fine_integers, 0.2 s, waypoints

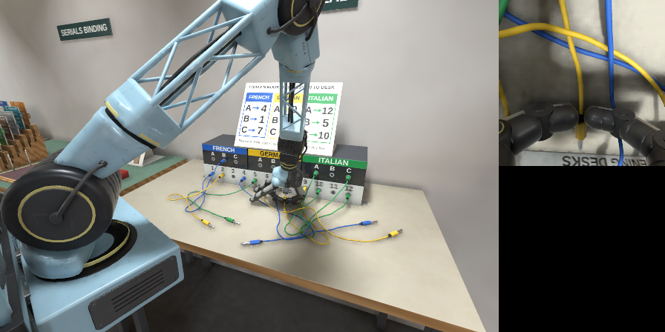R 723 51 6, 17 20 -97, -51 86 9, 5, tips 0 -15 158, 30 124 157, 0 12 160, -30 121 160. Base. Camera 6 -466 501, 66 66 -36, 70 -72 -2
72286,5089,576,-7608,28178,2215,460,0,-1544,15778,3034,12448,15717,0,1247,16013,-3034,12137,16001,0,0,0

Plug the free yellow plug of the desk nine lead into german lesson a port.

72286,5089,1176,-7607,28184,2244,97,0,-209,15004,3034,11755,16312,0,-973,14669,-3034,11618,16417,-11,0,-3
